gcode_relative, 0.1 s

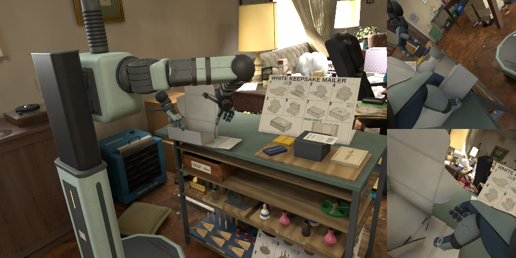R 518 -159 837, -3 43 -90, 100 6 -1, 58, tips 13 4 105, 18 74 105, 3 75 105, -10 75 102. L 484 122 743, 0 1 -100, -1 100 1, 16, tips 12 -25 105, 18 -53 105, 3 -54 105, -10 -54 102. Base. Camera -503 -949 1283, 68 65 -35, 66 -74 -9

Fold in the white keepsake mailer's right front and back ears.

T1 G91 G1 X0.0 Y0.3 Z-7.3 A0.0 B0.0 C0.0 S57.3
T2 G91 G1 X0.0 Y0.0 Z0.0 A0.0 B0.0 C0.0 S12.2
T2 M100 (thumb) -0.1 -3.0 0.0
T2 M100 (index) 0.0 2.0 0.0
T2 M100 (middle) 0.0 2.5 0.0
T2 M100 (ring) 0.0 2.7 -0.1
